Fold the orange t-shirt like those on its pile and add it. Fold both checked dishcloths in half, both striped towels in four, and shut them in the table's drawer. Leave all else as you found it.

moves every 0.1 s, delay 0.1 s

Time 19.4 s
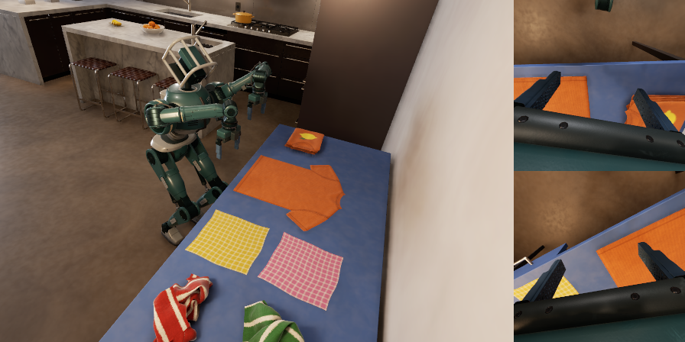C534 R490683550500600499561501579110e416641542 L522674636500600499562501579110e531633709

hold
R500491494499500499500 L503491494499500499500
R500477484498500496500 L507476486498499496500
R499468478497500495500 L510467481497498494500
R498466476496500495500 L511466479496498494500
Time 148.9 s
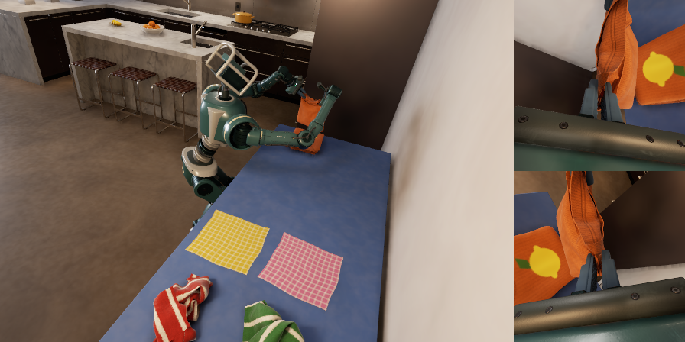C534 R619662674499562579549432554009e583676585 L599662692578563508450568446007e524675737

R508503502500490499500 L501502495501490499500e502482496
R507502502500490499500 L500502496501490499500e503483494
R507502502501491499500 L500502495501490499500e503486494
R507502501501491499500 L500502495501491499500e504486492
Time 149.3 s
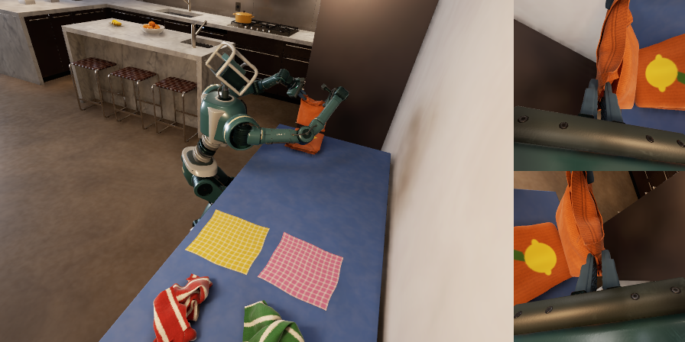C534 R623663675488561578540431560009e583673591 L599663690576561520460569440007e525669735

R506501501500492499500 L500501496500492499500e502489495
R505501501500494499500 L499501497500494499500e502491495
R504501501500495499500 L499501498500495499500
R503501501500496499500 L500501498500496500500e501492496
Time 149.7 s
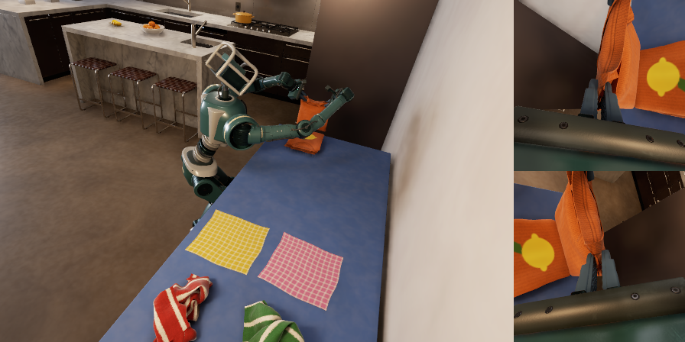C534 R625664675479560577532430564009e582668597 L599664688574560530468570436007e527663732

hold
hold
R500500499
hold
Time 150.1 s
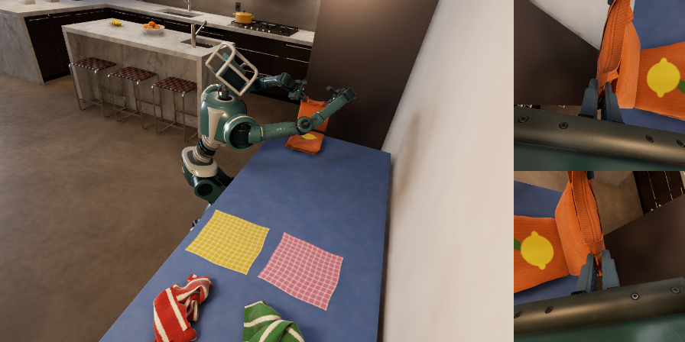C534 R626664676477560576529430565009e581665599 L599664688573560532470570435007e527661731

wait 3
L499500500
R499500499
L499500500
hold
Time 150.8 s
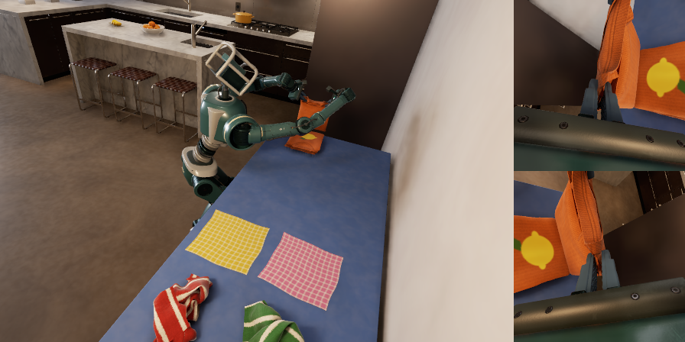C534 R626664675477560576529430565009e581666599 L599664688573560532470570435007e527661731

L499500500500499500500
hold
hold
hold
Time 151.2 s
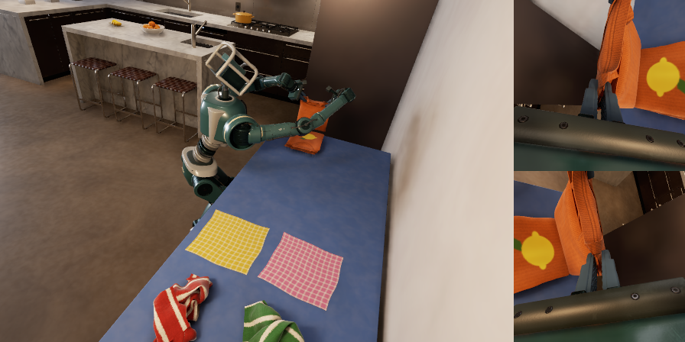C534 R626664675477560576529430565009e581666599 L599664687573560533471570435007e527661731

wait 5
L500500500
hold
hold
R500504499501499500500 L500504499501500499500
R500509499501499499500 L500509499e498497502
R501513498501499499500 L500513498501499499500e497493502
R500514497502499499500 L499513496502498499500e497491501
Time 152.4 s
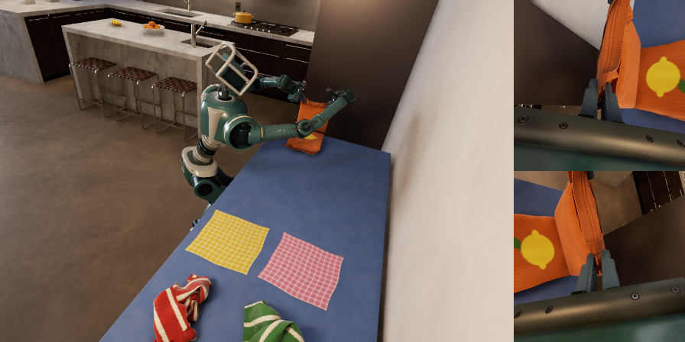C534 R626667675477560577528429564009e582668597 L599667687573559533471571436007e526661731

R499515494502499499500 L498513493502499499500e499491498
R498513491503499499500 L498512490503499499500e502494495
R496510486503499499500 L495511486503499499500e504492491
R493510481503498498500 L493509481503499499500e504487488
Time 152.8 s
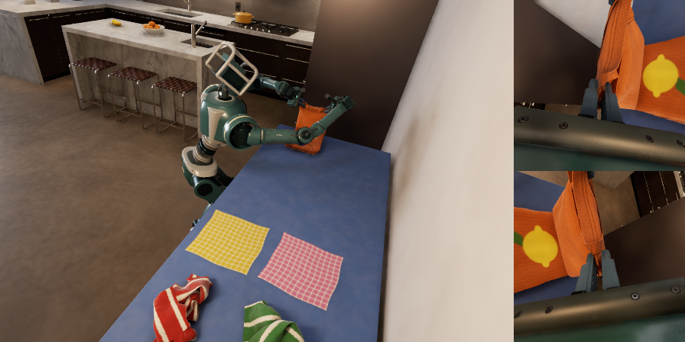C534 R625672672476557579527426561009e583676592 L598673684574556537474574439007e526658730

R491509477504498498500 L491508477504499499500e504481483
R490508475504499498500 L490508476504499499500e503477480
R490509476503499499500 L491509477503499499500e503479480
R491512479503499499500 L492511478503499499500e506489480
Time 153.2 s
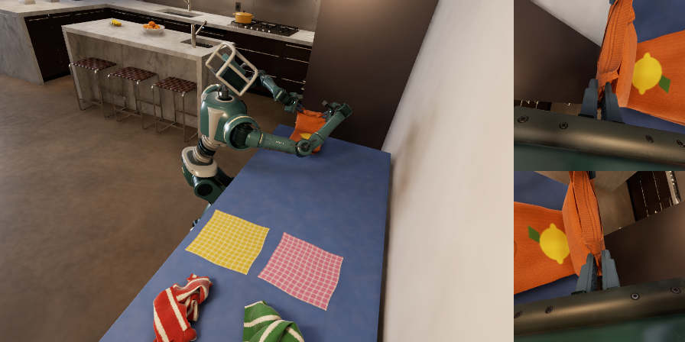C534 R621676662477553582524422557009e582687580 L594676674574553541476578442007e527650723

R493514481503499499500 L493514480503500499500e507493480
R493515481503499498500 L493515481503500499500e505491480
R493516482503500498500 L492516481503500498500e504489478
R493518483503500499500 L493518482503500498500e504491477
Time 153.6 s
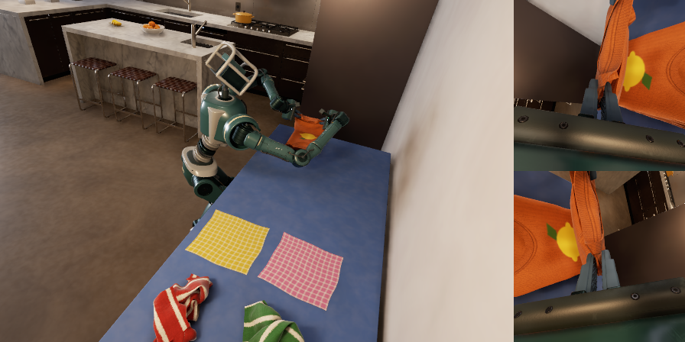C534 R617683653478549584522419554009e579695570 L590683665575550543478581446007e529645714

R494519484503499499500 L494519484503500499500e506498479
R495520485502499499500 L495519485503500499500
R495520487502500499500 L495520487
R495520488502500499500 L495521487502500500500
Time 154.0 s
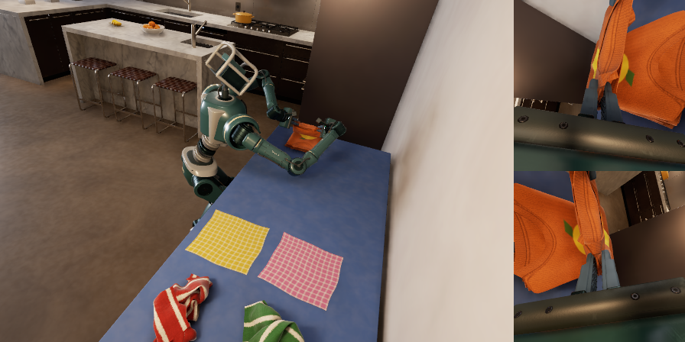C534 R615691647478546586521416550009e575703561 L587691658576546545480584450007e532644705

R496520489 L496521488502500500500
R496521489501499499500 L496521489502500499500
R496521491502499499500 L496520492
R497519493502500499500 L497519492501500499500
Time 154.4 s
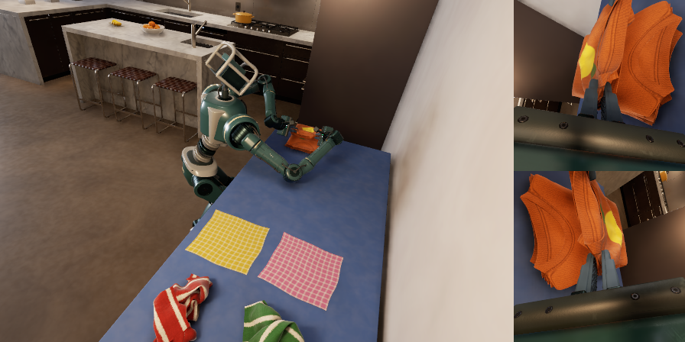C534 R613701642478544587520415548009e570709555 L585701653577544547480585452007e535649698

R498516494 L498517494
R500500499 L500496501500500500500
hold
hold
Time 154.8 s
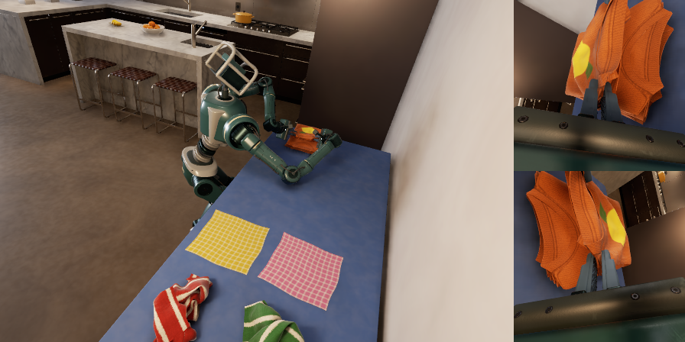C534 R612702641479544587519414547009e568710553 L585703653577543547481586452007e536652695

hold
hold
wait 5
Re501494495
Re502485488
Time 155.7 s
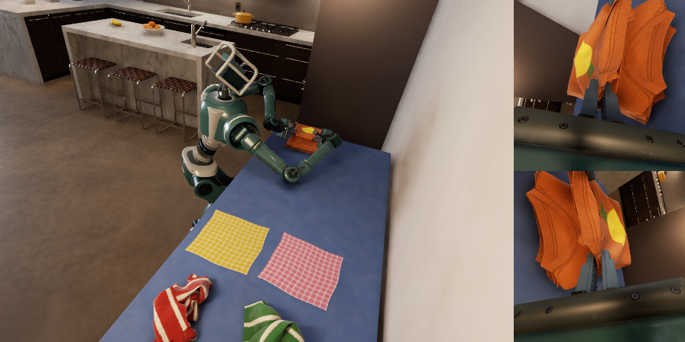C534 R612703641479543588519414547009e568710553 L585703653577544547481586452007e536651696

R501499500e503479485
Re503477485
Re502476485
Re502477488
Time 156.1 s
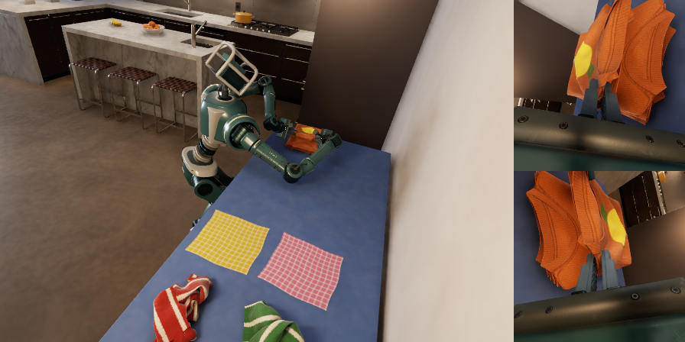C534 R612703641479544587519414548009e568702547 L585703652577544547481586452007e536651696

Re502479491
Re501478491
Re502477493
Re501479494
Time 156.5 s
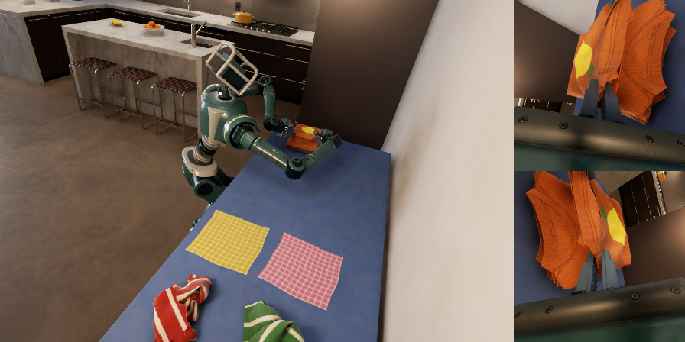C534 R612703641479544587519414548009e569693542 L585703652577544547481586452007e536651696

Re501481496
Re501482497
Re501482498 L500500500
R500499500501500500500e501480498
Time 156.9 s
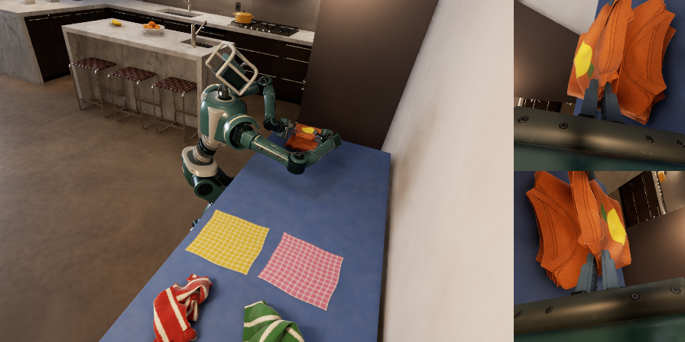C534 R612703641479544587519414548009e569684540 L585703652577544547481586452007e536651696

R500499500e501481499
Re501483500 Le500500500
Re501482501 Le500500501
Re501481503
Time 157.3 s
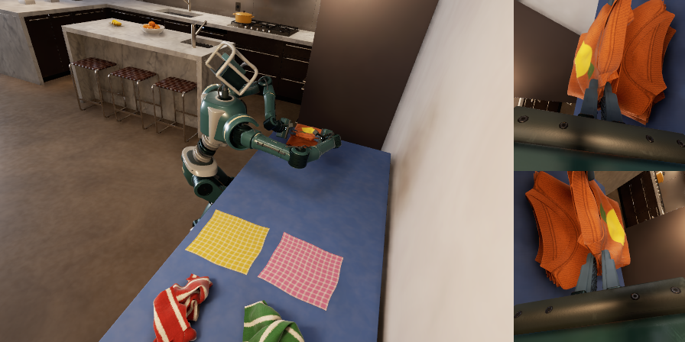C534 R613702641479543588519414547009e570675540 L585703652577544547481586452007e536651696

R499500501e501482503
Re501482504
R499500500500499500500e501481505
Re501482506
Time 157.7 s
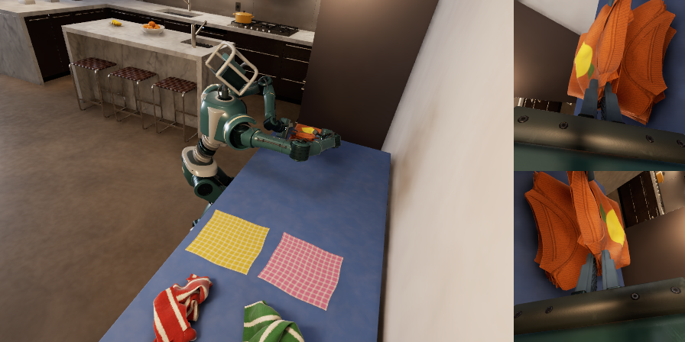C534 R612702641479544588519414547009e570667541 L585703652577544547481586452007e536651696

R500500500500500500500e501487505
Re500494502
hold
hold
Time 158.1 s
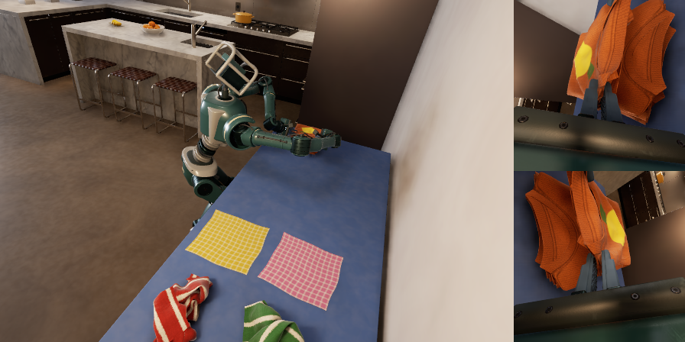C534 R612702641479544587519414548009e570662543 L585703652577544547480586452007e536651696

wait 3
R500501500 L500501500
R500504499 L500504499
R500508497 L500507497
R500511496e500509497 L499510496
R499512496e500510497 L499512497
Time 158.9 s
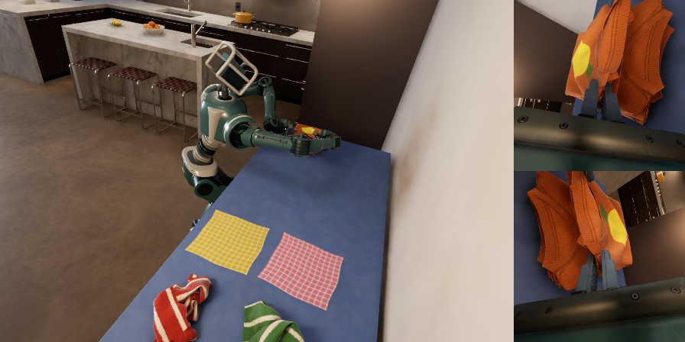C534 R612704640479544587519414548009e570662542 L585704652577544547480586452007e536652695

R499511497e500511497 L499511497
R499510498 L500509497
R500506498 L500505498
L500502500500500501500
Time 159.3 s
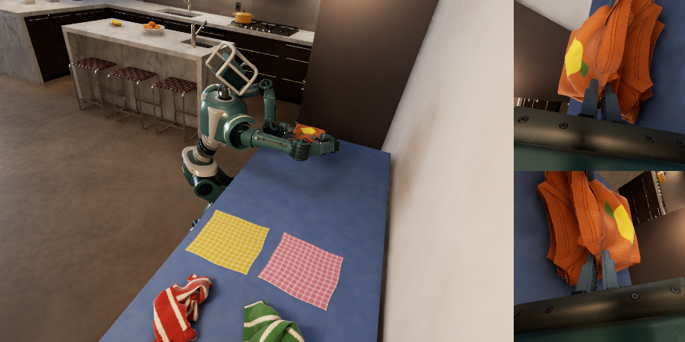C534 R612709639479544587520414547009e570667541 L584709650577544547481586452007e537654693

hold
L500500500
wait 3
R500500501500500500500
hold
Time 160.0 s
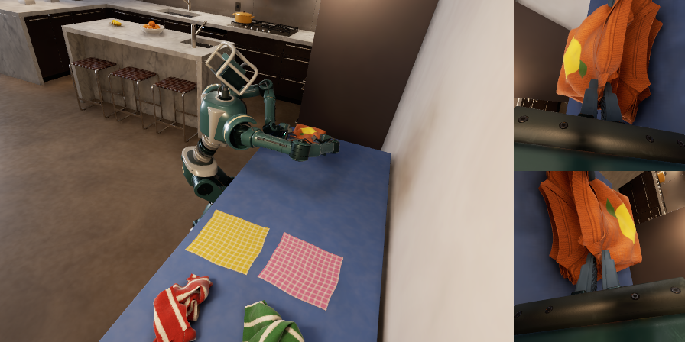C534 R612710639479544587519414547009e570667541 L584709650577544547480586452007e537655693

hold
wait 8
R501500500500500500510 L500500500500500500505
L500500500500500500503
hold
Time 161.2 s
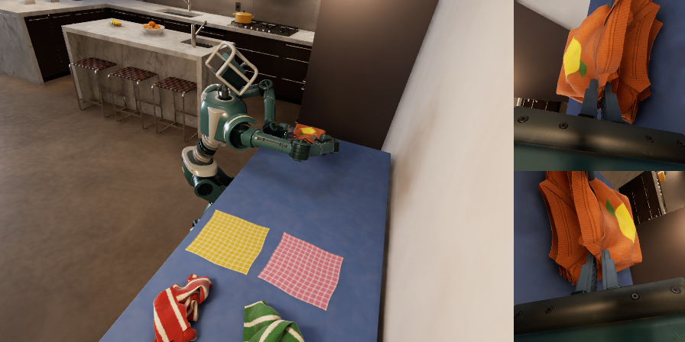C534 R612710639479544587520414548014e570667541 L584709650577544547480586452009e537655693

R499500500500500500491
hold
hold
R501499500500500500508 L500500500500500500509
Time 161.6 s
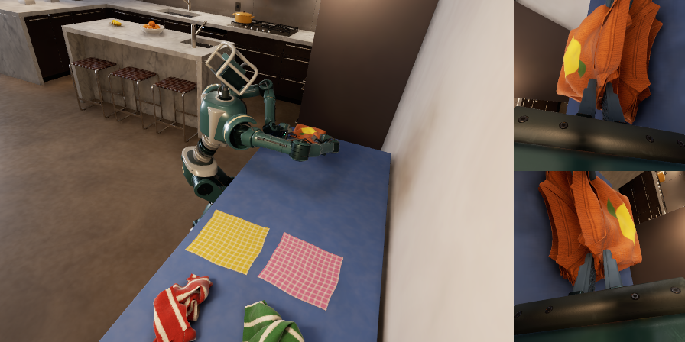C534 R612710639479544587520414548011e570667541 L584709650577544547480586452011e537655693

hold
R500500501
hold
R500500500500500500511 L500500500500500500511
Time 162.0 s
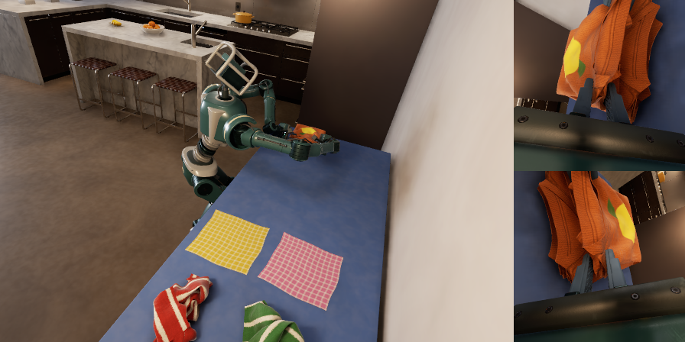C534 R612709639479544587520414548020e570667541 L584709650577544547480586452020e537655693

hold
hold
R501502495 L496503498
R503502489499501500500e497506494 L490502496499501501500
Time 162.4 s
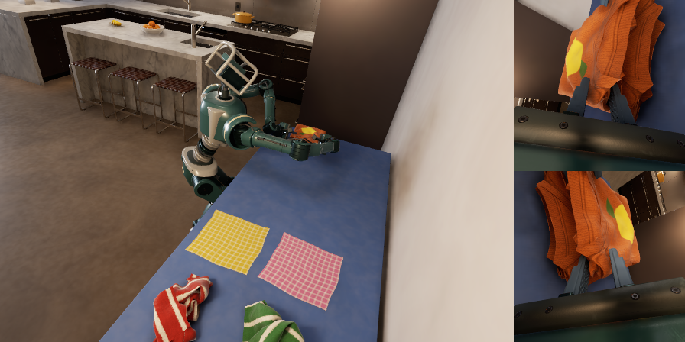C534 R612709640479543588520414547030e570667541 L584709651577543547481586453030e537654693

R505501485e494507490 L486502495499502501500
R506501484499502500500 L485502495499502500503
R506501484499502500503 L485501495498502500500
R506500485499502499500 L484502495e499495497
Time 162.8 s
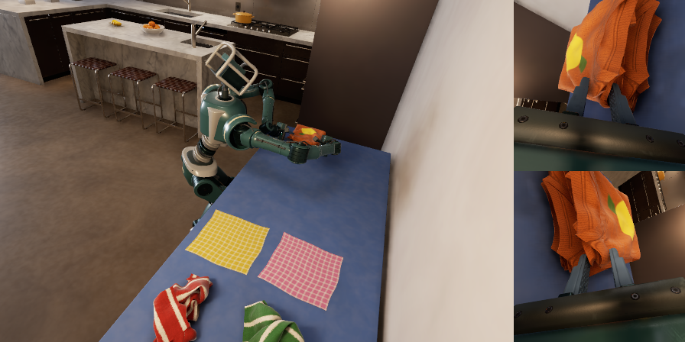C534 R614709634480544588521414547030e568669538 L580709649578543545480586452032e537654693

R506501484498502499500 L485501496499501501500e498493496
R506500484 L485501495499502501500e498492496
R506500485499502500500 L485501495499502501500e498492495
R505500485499502500505 L486500495499502501506e497490494
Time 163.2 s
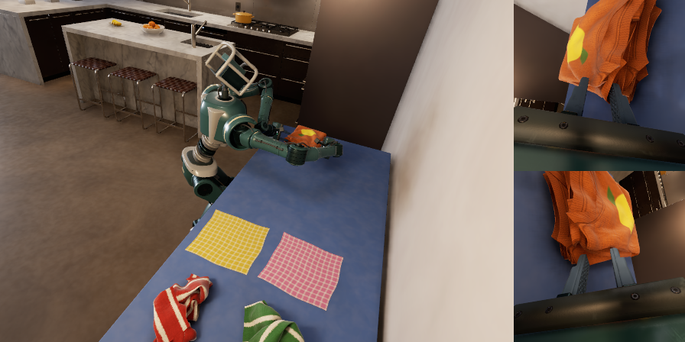C534 R616709627482545587521415548033e566669535 L573709647579544542478584451033e536652692

R502494489496505501500 L489495499497502502500e495488503
R498485494491510502504 L493488503494503504507
R495480497488513503500 L496483506492505506500
R494478497487514504505 L497482506492505507504
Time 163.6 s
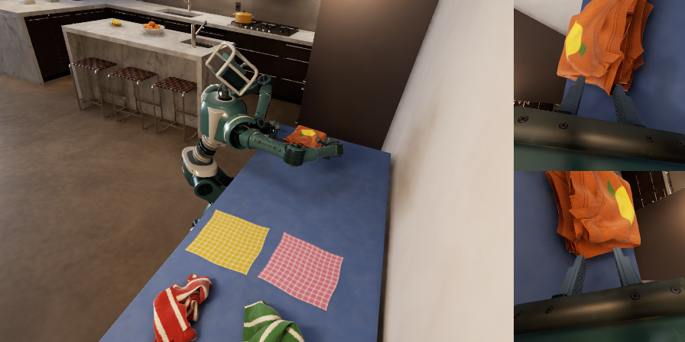C534 R616706622489551585527419552042e562667531 L568706647579549537474581448043e534647694

R494479496487514505500 L498483505492505507500
R495479496488514505504 L498483505493505507504
R495479496488514504500 L498483506493505507500
R494479496487514504504 L497483506492505507505
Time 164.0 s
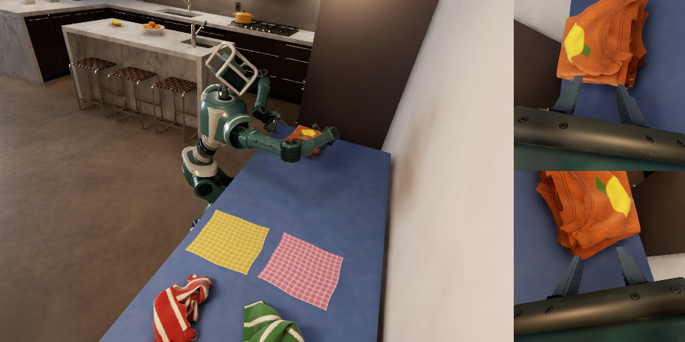C534 R614696621503566575544432558051e557661528 L567698650575561524461571442051e531644708

R493479495487514505500 L497483506492505507500
R494479495487514505505e501486506 L497482506492505506504
R494479495487514504500e502486508 L497483505492505506500
R494479495487514504500 L497483505492505507500
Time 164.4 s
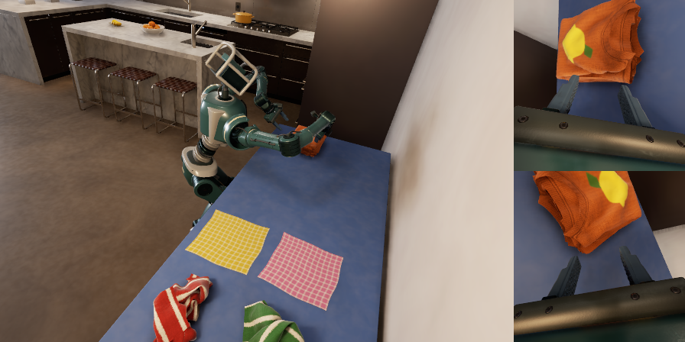C534 R611687619513580559561447559060e556654529 L566690652570571510449559438060e526643721

R495483496491510503500 L498487504494504505500
R498493498496505502500
hold
hold
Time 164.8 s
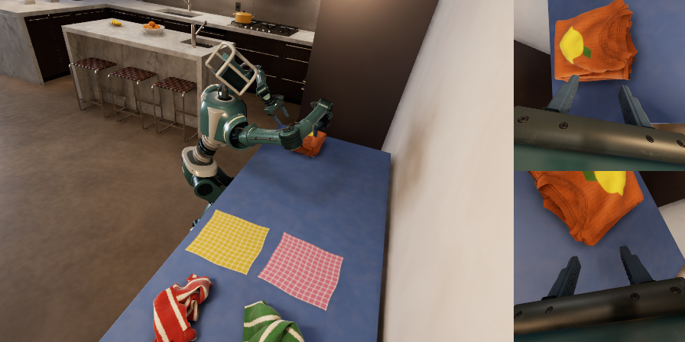C534 R609680617517588545572458555060e556648532 L565685654564576500441550436060e522645728

hold
hold
R498500497499499500500 L506500501501501503500
R496499494498500501497 L511501502501504505500
R495499491498500501500 L516502503501506507500
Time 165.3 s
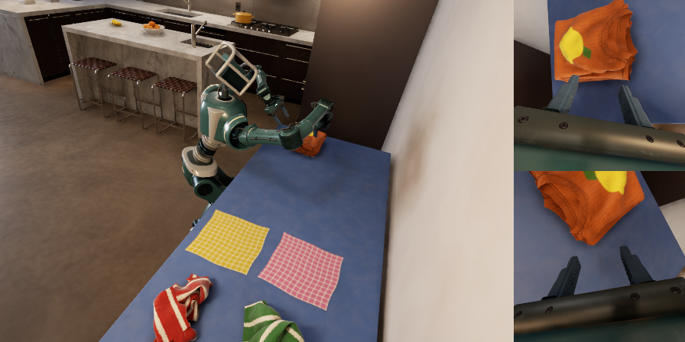C534 R609680616516588545572458556060e556648532 L566685654563577501440549437060e522645728

R494499490497500501500 L519502504502507508503
R493499487496500502500 L522503504503508509500
R492499485495501502500 L524503505503509511505
R491498483494501502500 L526504505503511513500
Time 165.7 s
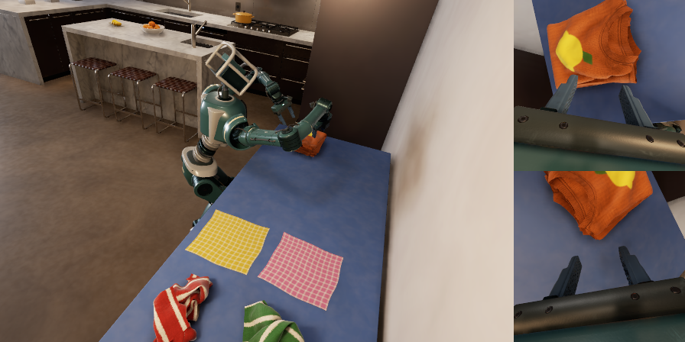C534 R606680612515590541573463557057e554648530 L574686655553585497428544446063e524648728

R490498482494500502495 L526505505503512513500
R489498481494500502500 L525505505503512513500
R489499481494501502500 L523505505504512514503
R490499481494501502500 L521505505504512514500
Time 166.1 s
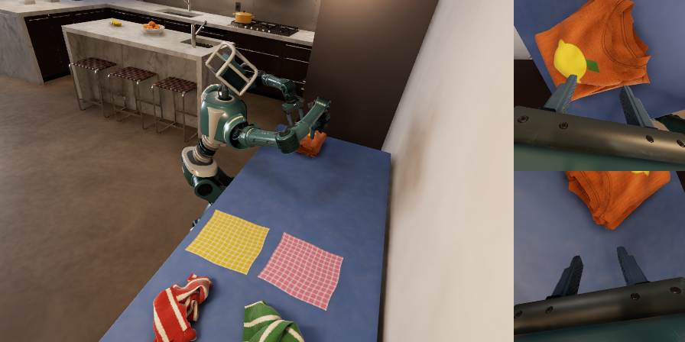C534 R601679604512594533575470559052e552649527 L586688657534594494413530461065e528651723

R490498481494501502497 L519506505503511513500
R490498482494500503500 L518506505503511513500
R490498482494500503500 L516505505504512512500
R490498481494501502500 L515505505503515509500
